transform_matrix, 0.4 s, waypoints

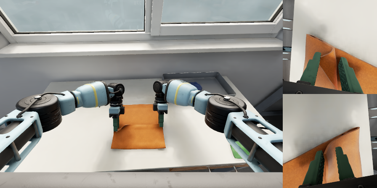R 458 -109 795, -65 0 -76, -76 -1 65, 22. L 435 137 797, -65 1 -76, 76 1 -65, 33. Base. Head 0 48. Camera 157 0 1379, 67 0 -74, 0 -100 0
right matrix: 0.008 -0.761 -0.649 0.458 -1.000 -0.010 -0.001 -0.109 -0.006 0.649 -0.761 0.795; gripper: 0.022
left matrix: -0.001 0.760 -0.650 0.435 1.000 0.009 0.010 0.137 0.013 -0.650 -0.760 0.797; gripper: 0.033
base: 0.000 0.000 0.000
head: 0.001 0.837

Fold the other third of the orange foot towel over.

right matrix: 0.002 -0.905 -0.425 0.485 -1.000 -0.003 0.001 -0.108 -0.002 0.425 -0.905 0.826; gripper: 0.036
left matrix: 0.000 0.903 -0.430 0.466 1.000 0.006 0.013 0.137 0.015 -0.430 -0.903 0.827; gripper: 0.048
head: 0.000 0.836
